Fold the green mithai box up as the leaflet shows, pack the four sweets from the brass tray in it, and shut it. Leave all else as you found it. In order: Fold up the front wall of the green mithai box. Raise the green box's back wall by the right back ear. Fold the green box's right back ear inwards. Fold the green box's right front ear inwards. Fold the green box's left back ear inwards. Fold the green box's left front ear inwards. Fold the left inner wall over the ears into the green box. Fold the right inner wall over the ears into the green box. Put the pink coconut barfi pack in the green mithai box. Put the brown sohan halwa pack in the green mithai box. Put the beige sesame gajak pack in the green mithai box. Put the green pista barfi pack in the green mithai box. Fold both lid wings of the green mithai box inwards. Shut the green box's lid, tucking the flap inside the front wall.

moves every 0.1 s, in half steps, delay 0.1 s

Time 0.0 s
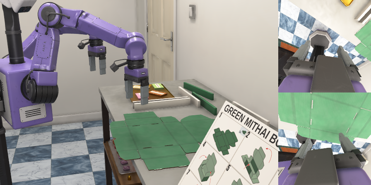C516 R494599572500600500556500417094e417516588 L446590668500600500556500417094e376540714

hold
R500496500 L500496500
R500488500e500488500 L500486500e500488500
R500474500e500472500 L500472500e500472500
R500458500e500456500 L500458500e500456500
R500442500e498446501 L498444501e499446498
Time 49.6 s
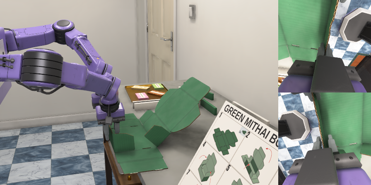C516 R471625543499596529598495521007e439541456 L464624574503600500402503478007e416536636

R502504501
hold
hold
hold
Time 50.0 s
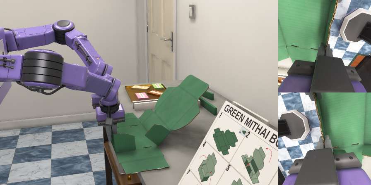C516 R471625543499596529597494522007e439541456 L463625574503600500403503478007e416537636

L497504501501502503523
hold
hold
hold
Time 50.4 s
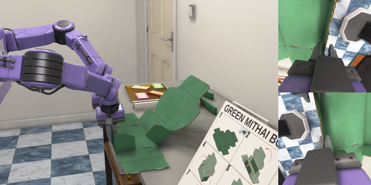C516 R471625543499596529598494521007e439541456 L463625574502600501402502478030e416537636

L502494501
L501458503500498500500
L505420509497492501496
L516406535486472503500e470462548
L531416562472450506494
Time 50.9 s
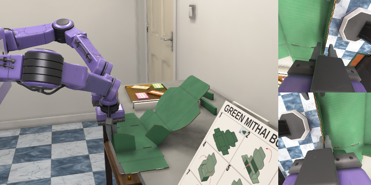C516 R471625543499596529598494521007e439541456 L463618575502600500403502476026e415532638

L544446589458428509500
L554468606451414510496
L560484613447406509500e436536595
L566494615446404511494
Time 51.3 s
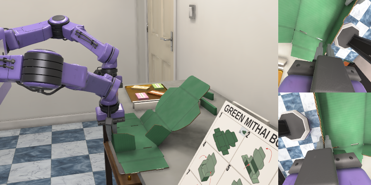C516 R471625543499596529598494521007e439541456 L470609588502598479418489443016e406533652

L569504612444402510500
L574514610444400510500
L577524602444398510500
L579534599444398510490
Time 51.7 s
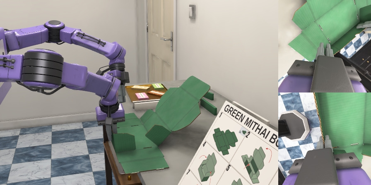C516 R471625543500596529598494521007e439541456 L479609603512590457452468419010e399539661

L583540594444398510500e469556524
L580542591447402509500e478560517
L559532567461428506500e483542510
L534520539477458504500
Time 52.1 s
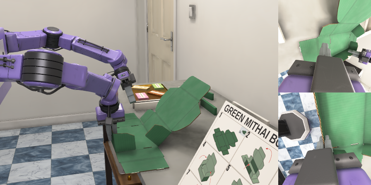C516 R471625543500596529598494521007e439541456 L493615619537574445506439421000e394549665

L516508515489482500500
hold
hold
hold
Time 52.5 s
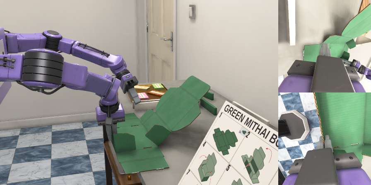C516 R471625543500596529598494521007e439541456 L496617623544571444516433427000e394550665

hold
hold
L501500498
L501500496
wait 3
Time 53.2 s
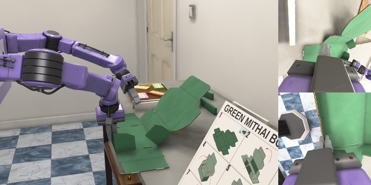C516 R471625543500596529598494521007e439541456 L496617622544570444515433427000e394550665

hold
L528512500
L554522500
L575530500
L582534499
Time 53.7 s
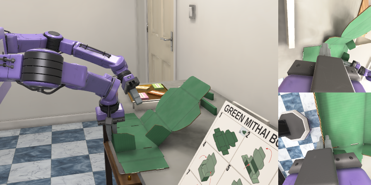C516 R471625543500596529598494521007e439541456 L500619622544570444515433427000e399553660

L576538483
L564540463
L551540443
L535534434
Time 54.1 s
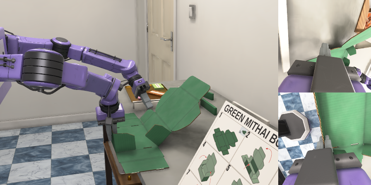C516 R471625543500596529598494521007e439541456 L510624620544571444515433427000e407558650

L502518447503498499500
L469498470
L443482486504498500500e455464579
L429474489e450456581
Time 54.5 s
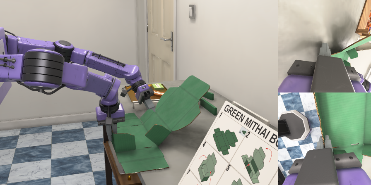C516 R471625543499596529597494522007e439541456 L512627612545571445516434427000e408557649

R500504500501502503500 L426474481
R502506501 L428474469504500501500
L440476456508500501500
L454476443514500502500
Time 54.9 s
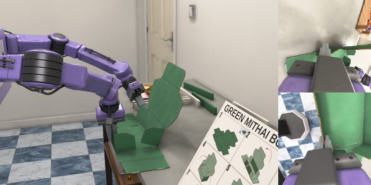C516 R471625543499596529597494522007e439541456 L501622609545572447516435426000e401549659

L469480433519498501500
L484486427521498502500
L497496428523498501500
L511506429527498502500
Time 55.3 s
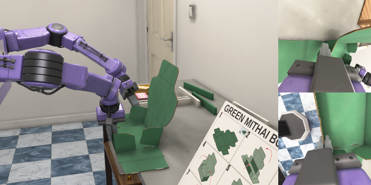C516 R471625543499596529598494521007e439541456 L496619600545576453517441421000e403540657

L523516432530498501500e558444398
L532524437532496502500
L538532442532496502500
L544536451532498502500
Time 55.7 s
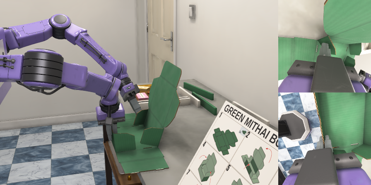C516 R471625543499596530598494521007e439541456 L499621589545583468519456412000e414530638

L535530467523498501500
hold
hold
hold
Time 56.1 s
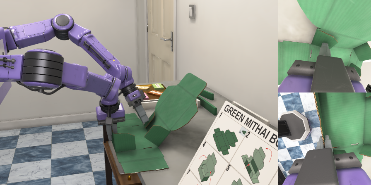C516 R471625543499596530598494521007e439541456 L504626584544587478520467408000e418530628

hold
L500498500
L486486514489502500500
L472472527479502498500
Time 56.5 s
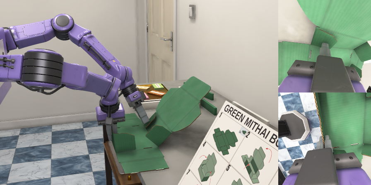C516 R471625543499596530598494521007e439541456 L504625584545587478520467408000e418530628

L462464547470502499500
L460466557466502499500
L466472568466504499500
L473482571468504498500
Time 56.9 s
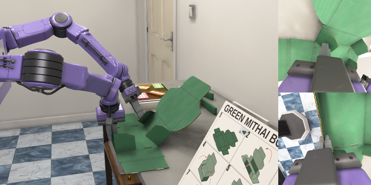C516 R471625543499596530598494521007e439541456 L498620590545582466519453414000e410531645

L484490556477502499500
hold
L498498514
L500500504498500499500
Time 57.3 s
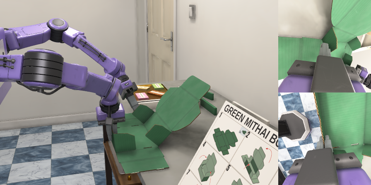C516 R471625543499596530598494521007e439541456 L495619598545577455518443420000e404537655

hold
hold
L493508534495502502500
L480514565493506508500e460546544
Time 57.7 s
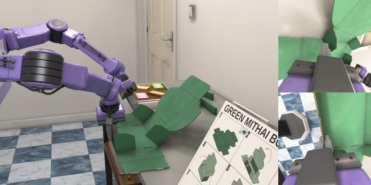C516 R471625543499596530598494521007e439541456 L495619599545577455517443420000e403537656

L445520577498508516500
L407522564506512522500
L378520541515514528500
L362520526520514530500
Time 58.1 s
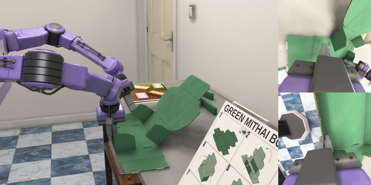C516 R471625543499596529598494521007e439541456 L486622609537580453519444419000e395539664

L357520513524514531500e458450524
L355522502523514533500e465454516
L360522482523514533500e484458502
L376520461522514531500e503458488
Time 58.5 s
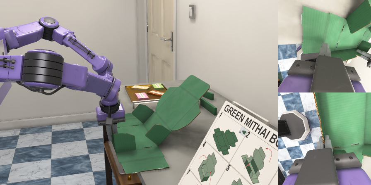C516 R471625543499596529598494521007e439541456 L464625611520590460520457412000e389532667

L418514426516510524500e536464465
L465508406e559472446
L515502426e557486450
L549498464e545504462
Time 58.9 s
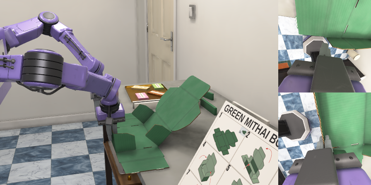C516 R471625543499596529598494521007e439541456 L452627601508594467520466408000e396527661

L571494494502500501500e539514468
L579492502504500501500e536518469
L581490492505502504500
L577492475505502509500
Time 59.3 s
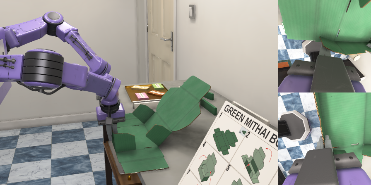C516 R471625544500596529598494520007e439541456 L462626598506595469520468407000e402530656

L567494456503504514500
L556496443503506520500
L539500430500508526500
L523502423501508530500
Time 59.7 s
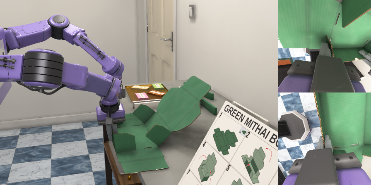C516 R471625544500596529598494520007e439541456 L473625592497596471520472406000e412534644

L503502417500508528500
L489504420501506524500
L485502440
hold
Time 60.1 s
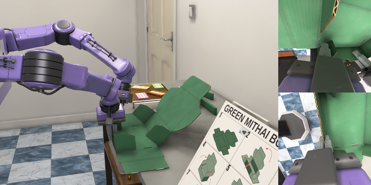C516 R471625543499596529598494521007e439541456 L473625580482594471520475405000e418538632

hold
hold
hold
L501502503
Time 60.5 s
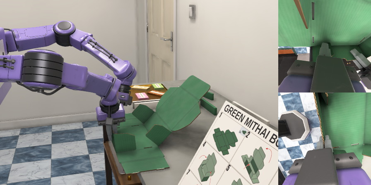C516 R471625543499596530598494521007e439541456 L472625577480594472521476405000e418538631

L511500522500500496500e493504519
L517498544498498488500
L515498564499496482500
L506498576499494476500
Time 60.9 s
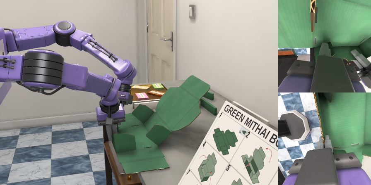C516 R471625543499596530598494521007e439541456 L474625582485594471520474405000e417537635

L491498576499492471500
L478498571499492471500
L464498563499492476500e442468580
L456498556499494480500e443474572
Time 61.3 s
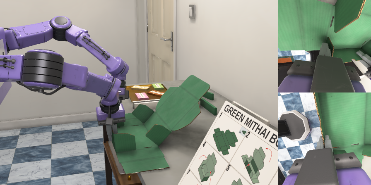C516 R471625543499596530598494521007e439541456 L472625592498595470520471406000e411533645

L465500538499496487500
L478500521
hold
hold
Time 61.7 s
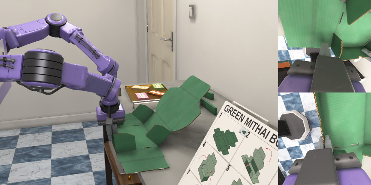C516 R471625543499596530598494521007e439541456 L467625598506595470520469407000e403530654

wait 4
L502500501
L501500503
hold
hold
hold
